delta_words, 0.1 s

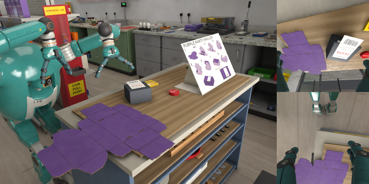R -412 323 966, 0 100 0, 58 0 82, 126, tips 0 -75 146, 12 74 147, -12 74 147. L -134 354 1043, 19 93 -32, 86 0 51, 126, tips 0 102 125, 12 -102 129, -12 -102 129. Base. Camera 513, -2 41 91, 100 5 0

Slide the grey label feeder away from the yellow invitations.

R near 1 L near 1t500500500i500500500m500500500 B510534480
